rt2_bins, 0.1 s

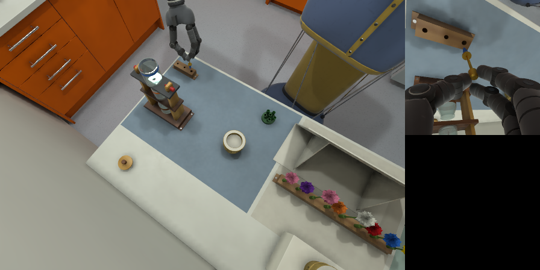R 577 -390 140, 21 43 -88, -58 77 24, 1, tips 0 -12 176, 15 15 179, -15 6 176. Base. Camera 885 102 782, -18 -27 -94, -76 65 -4

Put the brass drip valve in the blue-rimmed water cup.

0 129 129 135 122 126 122 255 128 128 128 128 128 128 128 128 128 128 128 128
